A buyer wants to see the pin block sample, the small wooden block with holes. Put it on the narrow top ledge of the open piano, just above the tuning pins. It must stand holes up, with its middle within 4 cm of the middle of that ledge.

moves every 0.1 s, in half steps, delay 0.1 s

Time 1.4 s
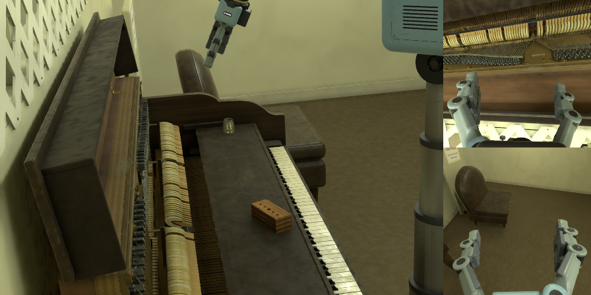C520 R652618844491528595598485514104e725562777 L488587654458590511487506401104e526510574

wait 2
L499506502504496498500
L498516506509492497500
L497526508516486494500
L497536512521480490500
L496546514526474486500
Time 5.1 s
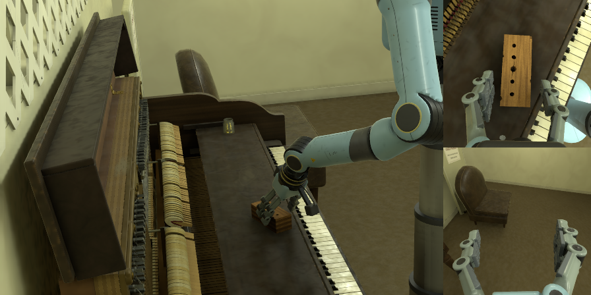C520 R652618844491528595598485514104e725563776 L520693661474584548587500549068e591612587

L496514507
hold
hold
L500498500500500500468
hold
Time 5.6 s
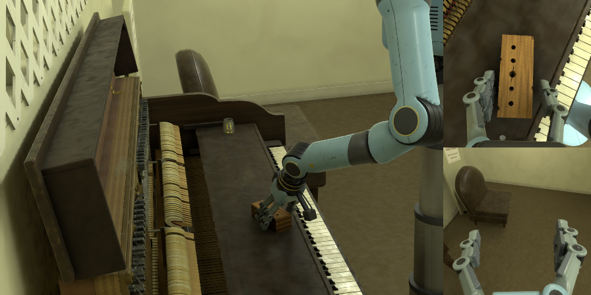C520 R652618844491528595598485514104e725563776 L519695662473584548587500549065e591613589

hold
hold
hold
hold
hold
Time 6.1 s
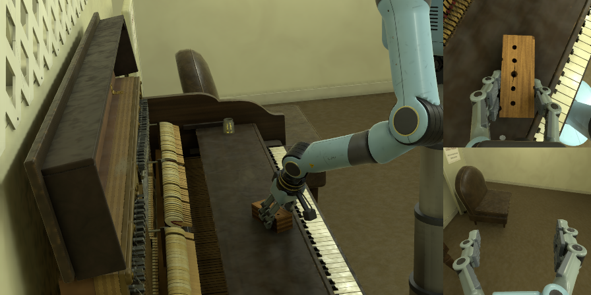C520 R652618844491528595598485513104e725563776 L519695662473584548587500549046e591613589

hold
L488480499
L474456502
L454430508
L438416514500498500500
L429408520
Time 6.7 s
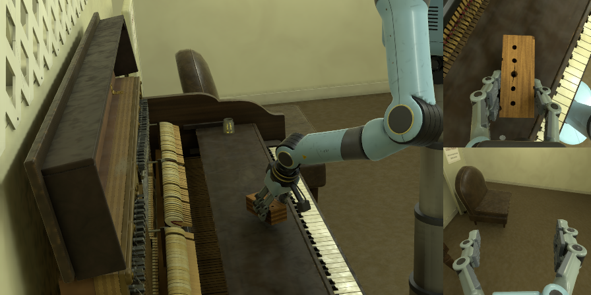C520 R652618844491528596598485514104e725563776 L513684663473584547587500549046e583611585

L426412525500496500500
L425416530
L423418533502496501500
L419422535502496501500
L416426536
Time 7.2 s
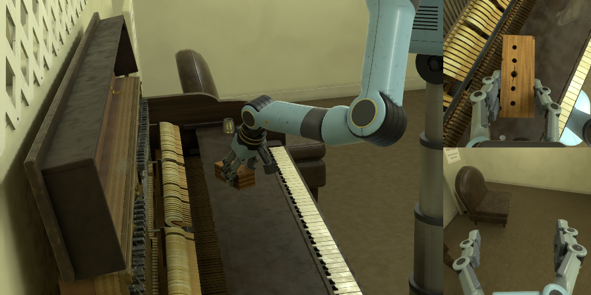C520 R652618844491528595598485513104e725563776 L493662670472584546586500552046e563609588

L415430537500496500500
L412432538
L410436539501496503500
L407440539501496503500
L404448537501494503500
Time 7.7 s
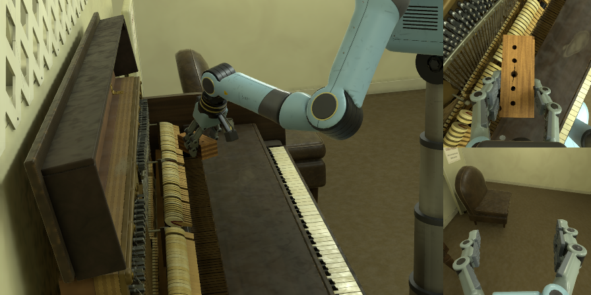C520 R652618844491528595598485513104e725563776 L471645679471584546584500554046e545608603

L399454536
L395464531500496500500
L393474528499496502500
L397488518
L407500510
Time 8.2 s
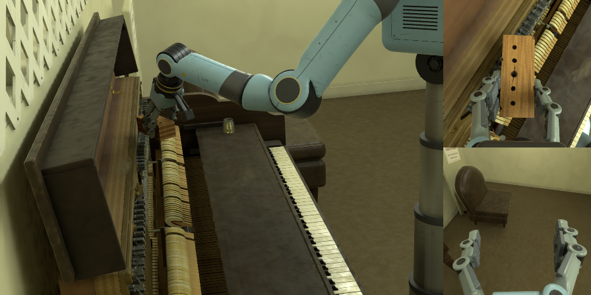C520 R652618844491528595598485513104e725563776 L444636687470584545582499557046e528599625

L431506502501498503500
L458508498
L482506498
hold
L501500498
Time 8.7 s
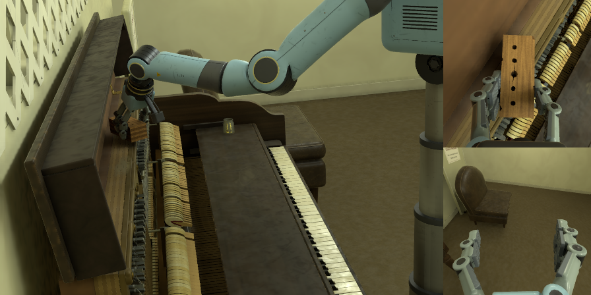C520 R652618844491528595598485514104e725563776 L430637688469584545582500558046e522593632

L501500498
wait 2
L498500499
L494502498
L491502499
L491504499
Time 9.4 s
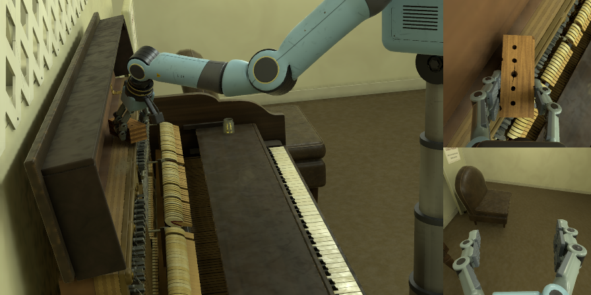C520 R652618844491528595598485514104e725563776 L430638688468584544582500558046e521593632

L491506499
L491506499
L496506499
L498506499
L501508498
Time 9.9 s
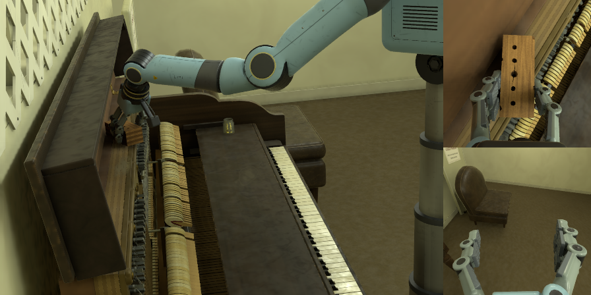C520 R652618844491528595598485514104e725563776 L428640688468584544582500558046e520591634

L501508498
L500498500
hold
hold
L501498498
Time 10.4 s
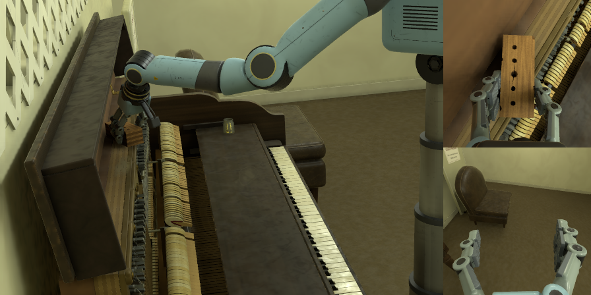C520 R652618844491528595598485514104e725563776 L427640688468584545582500558046e520591634

hold
hold
L500500500500500500516
hold
hold
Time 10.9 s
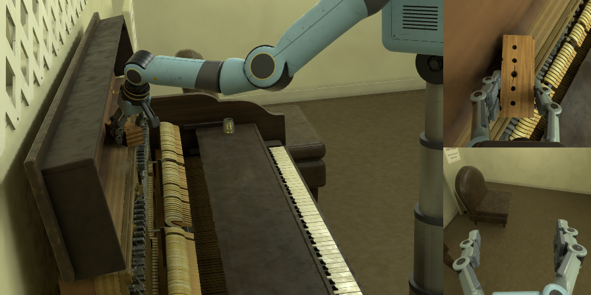C520 R652618844491528595598485514104e725563776 L428640688468584544582500558049e520591634

hold
L502498497
L510494485
L520488470
L535478451
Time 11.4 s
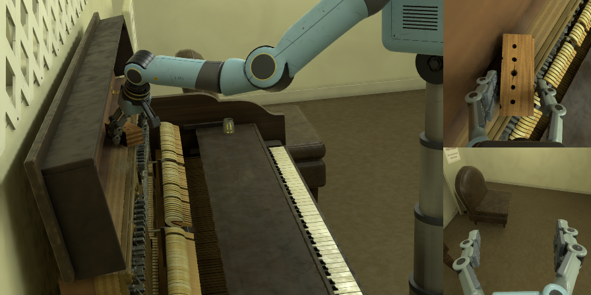C520 R652618844491528595598485514104e725563776 L429639686468584544581500558062e522593630

L546470437
L557466435
L565464442501500498513
L573464455
L577464467501502498517
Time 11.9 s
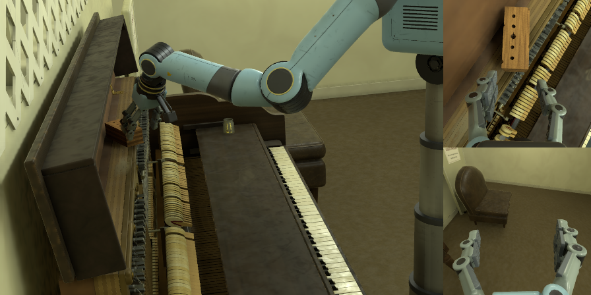C520 R652618844491528595598485514104e725563776 L443631672467584544581501559067e530597604

L563472481
L543484493
L520494499
L507498500
hold
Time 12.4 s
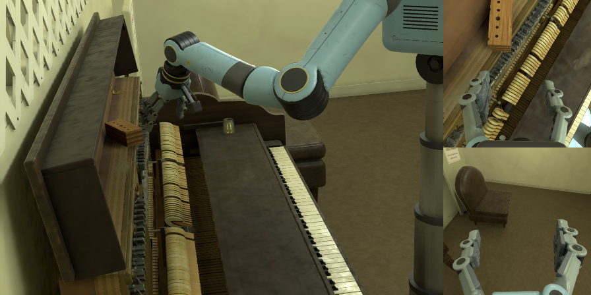C520 R652618844491528595598485513104e726563776 L454626669468584544582501558080e533594594

hold
hold
hold
hold
hold
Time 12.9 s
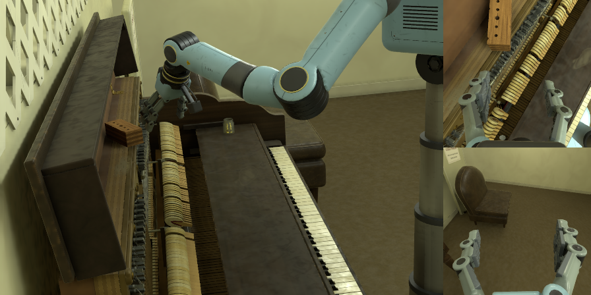C520 R652618844491528595598485514104e725563776 L455626669468584545582500558080e533594594

hold
hold
hold
hold
hold
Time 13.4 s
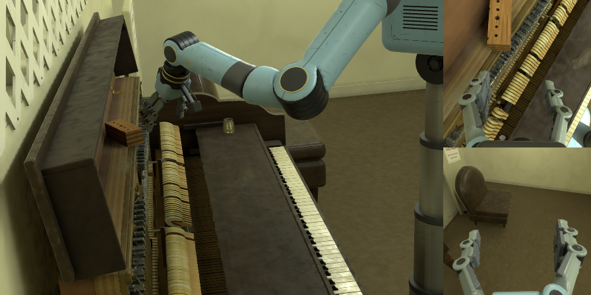C520 R652618844491528595598485514104e725563776 L455626669468584545582500558080e533594594

done
